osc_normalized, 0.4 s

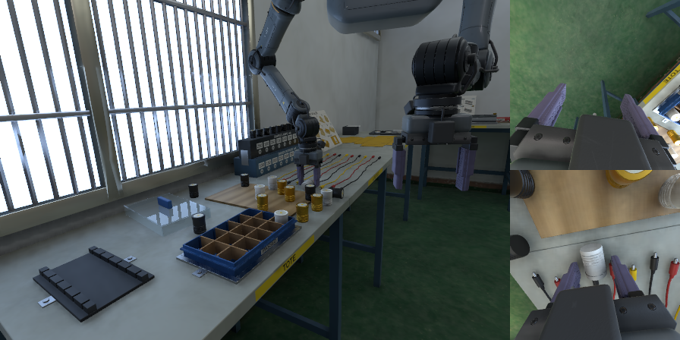R -8 -228 26, -2 1 -100, -34 -94 -1, 54. L 463 33 170, 0 0 -100, 0 -100 0, 94. Base. Camera 1025 -135 332, -93 -27 -24, -27 96 -6

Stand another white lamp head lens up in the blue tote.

[0.000, 0.001, -0.012, -0.004, 0.001, 0.002, 1.00, 0.000, 0.000, 0.000, 0.000, 0.000, 0.000, -1.00, 0.000, 0.000, 0.000]
